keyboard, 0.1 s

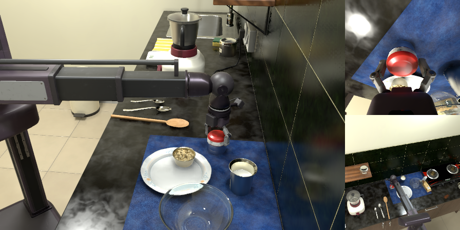R 142 629 862, 1 100 1, 66 0 -75, 65. Camera 1523, 0 53 85, 100 0 0

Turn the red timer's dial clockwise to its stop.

> x15
